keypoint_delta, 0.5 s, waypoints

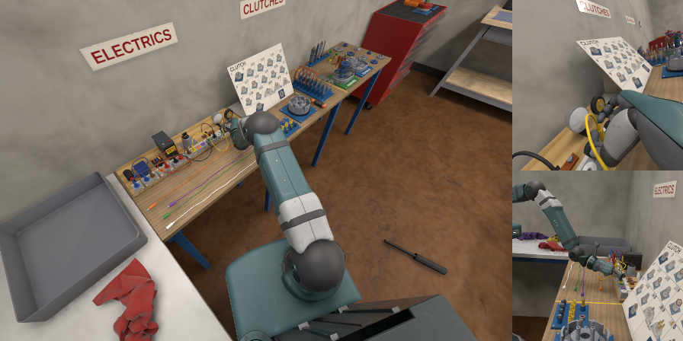R -174 712 815, -77 44 45, 49 -4 87, 8, tips 18 30 106, 18 63 108, 7 43 74. Base. Camera 1629, 0 81 59, 100 0 0

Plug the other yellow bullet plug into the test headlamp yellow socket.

R467456520583603449565590463t500500500i500500500m500500499 B500500500
